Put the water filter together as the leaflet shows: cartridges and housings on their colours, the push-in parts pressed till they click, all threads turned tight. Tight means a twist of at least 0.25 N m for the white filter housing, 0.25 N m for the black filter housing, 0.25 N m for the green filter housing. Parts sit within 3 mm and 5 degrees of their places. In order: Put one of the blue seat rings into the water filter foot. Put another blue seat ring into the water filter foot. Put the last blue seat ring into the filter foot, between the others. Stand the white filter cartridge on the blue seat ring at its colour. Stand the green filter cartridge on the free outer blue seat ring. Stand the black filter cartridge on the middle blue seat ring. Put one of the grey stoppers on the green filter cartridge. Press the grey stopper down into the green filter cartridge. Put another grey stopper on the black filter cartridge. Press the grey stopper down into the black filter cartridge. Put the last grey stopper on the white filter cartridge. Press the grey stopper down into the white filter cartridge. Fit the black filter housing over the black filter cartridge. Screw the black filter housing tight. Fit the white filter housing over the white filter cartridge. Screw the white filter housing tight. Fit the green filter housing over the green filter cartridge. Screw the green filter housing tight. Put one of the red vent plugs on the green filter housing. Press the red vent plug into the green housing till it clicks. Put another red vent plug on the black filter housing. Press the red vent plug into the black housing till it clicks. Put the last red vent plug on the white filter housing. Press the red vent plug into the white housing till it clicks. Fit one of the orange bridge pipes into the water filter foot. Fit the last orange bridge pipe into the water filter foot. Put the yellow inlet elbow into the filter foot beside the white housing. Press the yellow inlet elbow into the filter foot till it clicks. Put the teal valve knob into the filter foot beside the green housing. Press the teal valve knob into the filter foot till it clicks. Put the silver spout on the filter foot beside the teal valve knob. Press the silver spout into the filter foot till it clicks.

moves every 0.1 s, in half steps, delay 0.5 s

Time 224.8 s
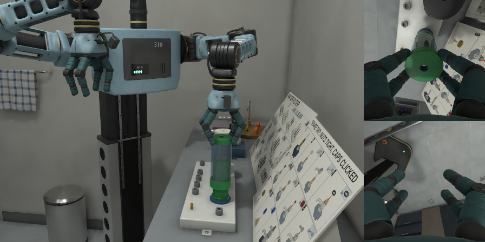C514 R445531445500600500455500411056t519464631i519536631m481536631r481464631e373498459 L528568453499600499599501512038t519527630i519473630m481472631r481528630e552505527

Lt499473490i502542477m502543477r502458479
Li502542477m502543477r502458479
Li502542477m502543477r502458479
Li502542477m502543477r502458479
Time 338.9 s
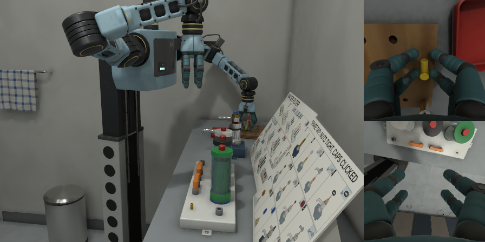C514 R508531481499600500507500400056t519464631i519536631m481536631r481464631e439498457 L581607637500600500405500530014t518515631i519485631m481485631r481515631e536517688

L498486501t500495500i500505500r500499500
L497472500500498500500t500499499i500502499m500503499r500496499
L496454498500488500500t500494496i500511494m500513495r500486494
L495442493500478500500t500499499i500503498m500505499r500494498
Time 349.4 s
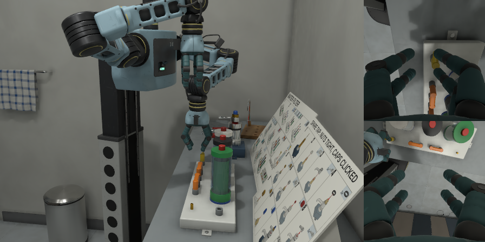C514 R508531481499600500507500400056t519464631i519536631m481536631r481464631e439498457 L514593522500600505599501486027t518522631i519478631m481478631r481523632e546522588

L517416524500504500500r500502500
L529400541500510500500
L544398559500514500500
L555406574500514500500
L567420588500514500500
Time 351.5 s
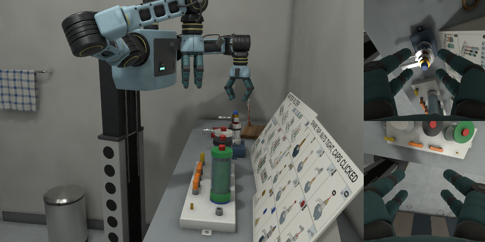C514 R508531481500600500507500400056t519464631i519536631m481536631r481464631e439498457 L563559584500600502589501455038t518527631i519473631m481473631r481527631e558508662

L579536608499514498500
L578540607500514497500
L576544608502514499500e482502520
L575548606502514499500e486504512
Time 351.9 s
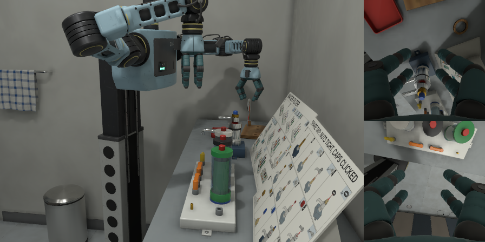C514 R508531481499600500507500400056t519464631i519536631m481536631r481464631e439498457 L578563603500600502585501447038t518527631i519473631m481473631r481527631e549510675

L574550605502516499500e495502506
L573556603500516497500
L570562600500514497500
L567572595499514498500
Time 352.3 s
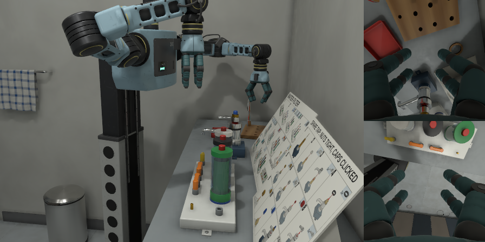C514 R508531481499600500507500400056t519464631i519536631m481536631r481464631e439498457 L591569620500600501581501441038t518527631i519473631m481473631r481527631e545511681

L560578585502514499500
L545576564502512499500
L527568542500508497500
L512544521500504497500
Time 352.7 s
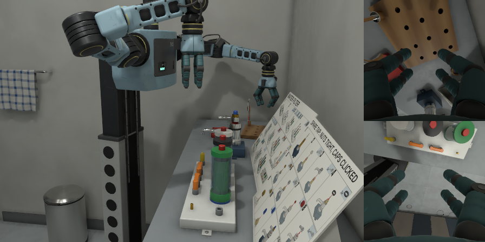C514 R508531481499600500507500400056t519464631i519536631m481536631r481464631e439498457 L605578638499600500575501433038t518527631i519473631m481473631r481527631e543512682

L503522510
hold
hold
hold
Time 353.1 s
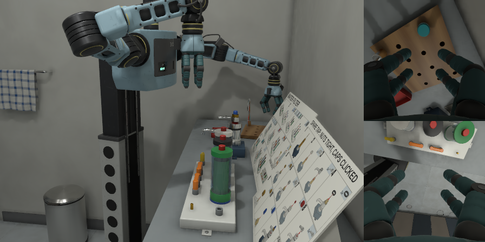C514 R508531481499600500507500400056t519464631i519536631m481536631r481464631e439498457 L617592653499600500569501427038t518527631i519473631m481473631r481527631e548516677

hold
hold
L498498497
hold
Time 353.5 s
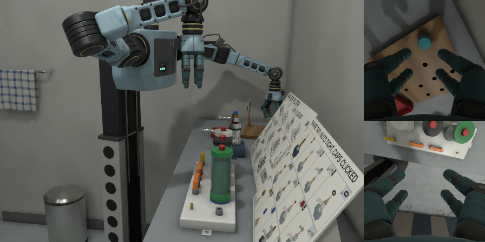C514 R508531481499600500507500400056t519464631i519536631m481536631r481464631e439498457 L618597655499600500568500426038t518527631i519473631m481473631r481527631e548517676

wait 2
L497518500500502500500
L498536501
L498550501
L497552502
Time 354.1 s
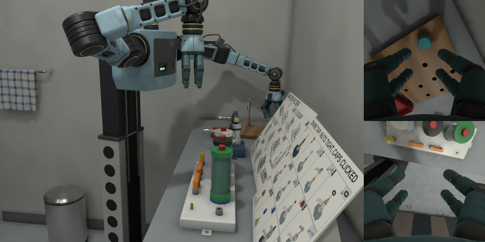C514 R508531481499600500507500400056t519464631i519536631m481536631r481464631e439498457 L618597655500600500568500426038t518527631i519473631m481473631r481527631e548517676

L497544500
L497534500
L497520500
hold
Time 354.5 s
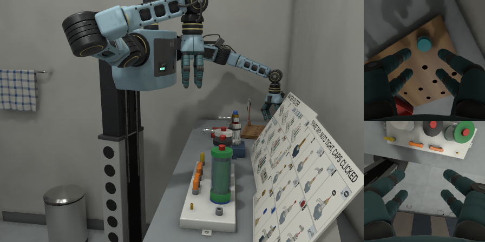C514 R508531481499600500507500400056t519464631i519536631m481536631r481464631e439498457 L618602655499600500567500426038t518527631i519473631m481473631r481527631e549519674

hold
hold
Lt500494500i500506500m500506500r500494500
L498498501t500488500i500512500m500512500r500488500
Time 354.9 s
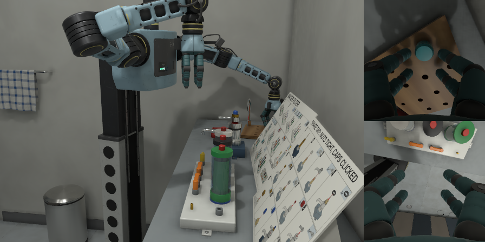C514 R508531481499600500507500400056t519464631i519536631m481536631r481464631e439498457 L618609655499600500567501426038t518527631i519473631m481473631r481527631e550522673

Lt500488500i500512500r500488500
Lt500496499i500506499m500506499r500494499
Lt500494497i500512496m500508497r500492497
Lt500490495i500518492m500512494r500488494
Li500517493m500511495
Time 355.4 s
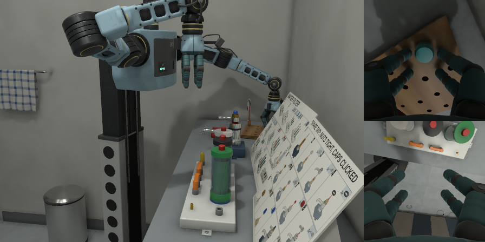C514 R508531481499600500507500400056t519464631i519536631m481536631r481464631e439498457 L618609655500600500567500426033t518524631i519475631m481475631r481525631e550522672

L497496500t500488496i500518493m500509496r500491496
L497486500m500505499
L497470500r500496499
L494452495500502500500
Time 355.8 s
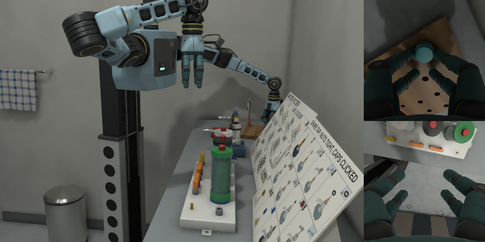C514 R508531481499600500507500400056t519464631i519536631m481536631r481464631e439498457 L618609655500600500567500426022t518519631i519480631m481488629r481512629e550522672

L488438486500506500500
L472424468500512500500
L457412450500516500500
L444410434500518500500
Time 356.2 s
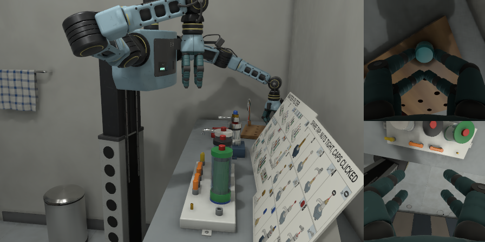C514 R508531481499600500507500400056t519464631i519536631m481536631r481464631e439498457 L618607655500600500567500426022t518519630i519481631m481494627r481507627e550521673

L436412423500520500500
L431420416498522501500
L429426413500522503500
L425432411500520503500
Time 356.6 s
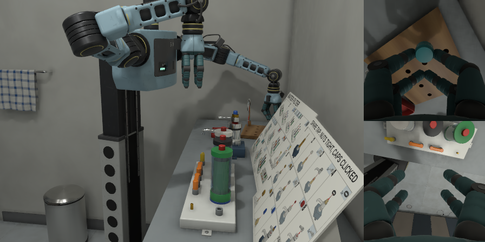C514 R508531481499600500507500400056t519464631i519536631m481536631r481464631e439498457 L615597651500600500564500423022t518519630i519481631m481494627r481507627e548518677

L424434409500520503500
L420440407500520503500e513484491
L419442406500522503500
L417448404500522503500
